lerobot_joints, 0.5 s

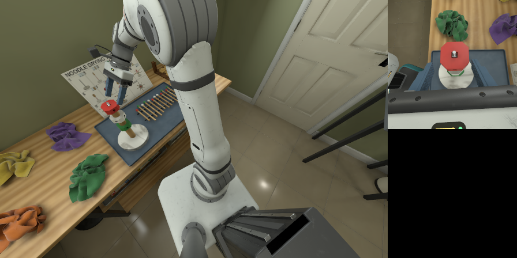R joints -10 17 99 40 80 62, 492 215 302, -27 59 -76, 91 42 0, 69. Torso joints 505. Base. Camera -15 117 673, 48 -26 -84, -47 -88 0
{"j1.pos": -9.5, "j2.pos": 16.5, "j3.pos": 99.2, "j4.pos": 39.9, "j5.pos": 79.9, "j6.pos": 61.6, "grip.pos": 62, "t1.pos": 505.0, "forward.pos": 0.0, "left.pos": 0.0, "turn_left.pos": 0.0}

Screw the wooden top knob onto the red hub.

{"j1.pos": -2.6, "j2.pos": 24.4, "j3.pos": 90.1, "j4.pos": 14.2, "j5.pos": 89.7, "j6.pos": 28.4, "grip.pos": 62, "t1.pos": 505.0, "forward.pos": 0.1, "left.pos": 0.0, "turn_left.pos": 0.0}
